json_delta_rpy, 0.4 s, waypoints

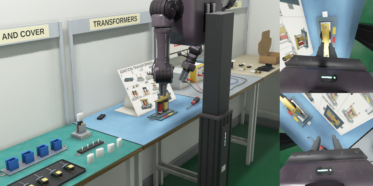R 286 -312 162, 27 33 -91, 77 -63 0, 40. L 265 -63 132, 0 1 -100, -99 14 0, 15. Base. Camera -913 1665 774, 59 -75 -29, -79 -61 -1

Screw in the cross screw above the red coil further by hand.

{"right": {"position": {"x": 0.2, "y": -0.1, "z": -0.1}}, "left": {"position": {"x": 0.0, "y": 34.5, "z": 0.3}, "rotation": {"roll": 0.0, "pitch": 0.1, "yaw": 50.6}}, "base": {"forward": 0.1, "left": 0.0, "turn_left": 0.0}}
